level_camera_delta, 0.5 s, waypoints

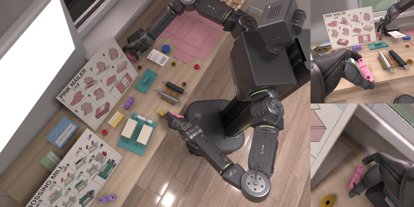R -124 1137 790, -7 99 -13, -87 0 49, 81, tips 13 -11 103, 20 89 104, 6 90 105, -9 34 55, -18 33 50. L 127 1047 364, 18 85 49, 94 0 -35, 71, tips 13 2 105, 20 -82 105, 5 -82 105, -9 -36 47, -18 -35 43. Base. Camera 1178, 2 92 38, 100 -2 0

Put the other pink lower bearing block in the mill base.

R501521499500500500500t500500500r500500500l500500500 L500500500500500500485t500479501i499512501m500512500r500500500l500500500 B500500500
